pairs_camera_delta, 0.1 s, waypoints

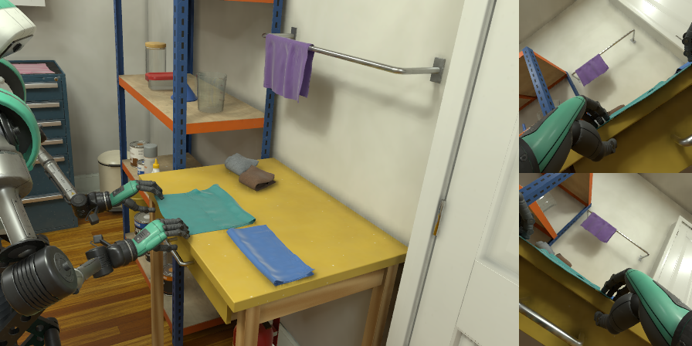R -226 182 1271, 64 32 69, 47 -88 -3, 36, tips 15 23 124, 21 74 126, 4 74 125, -13 71 122, -27 73 109. L -330 95 1463, 77 39 50, -52 84 15, 36, tips 15 -23 124, 21 -73 126, 4 -73 125, -12 -71 122, -28 -72 109. Base. Camera 1515, 7 -92 -38

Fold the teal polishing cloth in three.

R: position x=-1 y=-1 z=+0 rotation rx=-0.1 ry=+0.0 rz=+0.2 grip=-5 thumb thumb_x=+0 thumb_y=+5 thumb_z=-1 index index_x=+0 index_y=-4 index_z=-1 middle middle_x=+0 middle_y=-2 middle_z=+0 ring ring_x=+0 ring_y=-3 ring_z=+0 little little_x=+0 little_y=-3 little_z=+0 | L: position x=-3 y=+0 z=-2 rotation rx=+0.2 ry=-0.2 rz=+0.6 grip=-5 thumb thumb_x=+0 thumb_y=-5 thumb_z=-1 index index_x=+0 index_y=+4 index_z=-1 middle middle_x=+0 middle_y=+3 middle_z=-1 ring ring_x=+0 ring_y=+4 ring_z=+0 little little_x=+0 little_y=+3 little_z=+0 | base forward=+0 left=+0 turn_left=+0.0
